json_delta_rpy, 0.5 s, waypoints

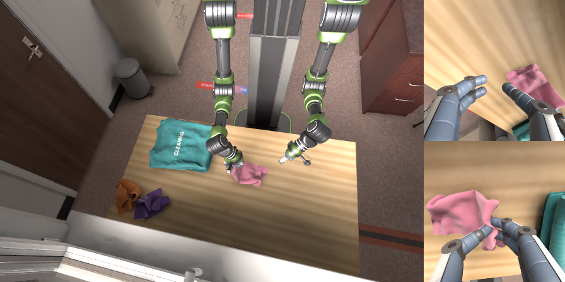R 534 -111 870, 0 -4 -100, 0 -100 4, 0, tips 0 -11 143, 12 2 146, -12 2 145. L 476 139 912, 0 -18 -98, 70 -70 12, 25, tips 0 22 145, 12 -21 146, -12 -20 147. Base. Camera 951 5 2022, -41 -19 -89, -21 97 -11

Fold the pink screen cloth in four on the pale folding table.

{"right": {"position": {"x": 0.8, "y": -11.3, "z": 48.5}, "rotation": {"roll": 2.6, "pitch": -0.1, "yaw": 0.0}, "thumb": {"thumb_x": 0.0, "thumb_y": 26.7, "thumb_z": -15.3}, "index": {"index_x": 0.0, "index_y": -21.0, "index_z": -12.5}, "middle": {"middle_x": 0.0, "middle_y": -21.6, "middle_z": -11.9}}, "left": {"position": {"x": 0.0, "y": 0.0, "z": -0.1}, "thumb": {"thumb_x": 0.0, "thumb_y": 0.2, "thumb_z": -0.1}, "index": {"index_x": 0.0, "index_y": 0.4, "index_z": -0.1}, "middle": {"middle_x": 0.0, "middle_y": 0.2, "middle_z": 0.1}}}
